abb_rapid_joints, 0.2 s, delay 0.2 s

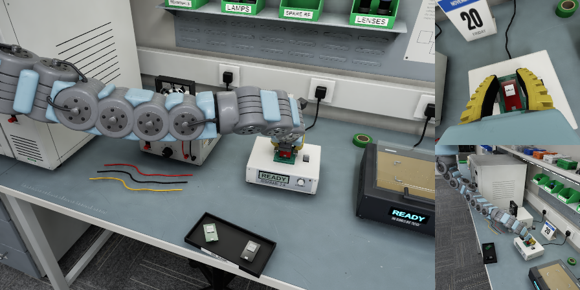R joints -52 21 14 7 -129 26 -71, 655 540 94, -6 66 -75, 100 9 0, 38. Torso joints 277. Base. Camera 767 -290 672, -31 75 -58, 93 37 0
MoveAbsJ [-52.1,20.8,14.3,6.9,-128.6,26.1,-71.2], vmax, fine, tool0;
g_MoveTo 38.3;
Set_torso [276.6];
Set_base [0.0,0.0,0.0];

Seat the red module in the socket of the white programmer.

MoveAbsJ [-53.4,20.2,16.5,9.3,-126.5,28.2,-65.8], vmax, fine, tool0;
g_MoveTo 37.3;
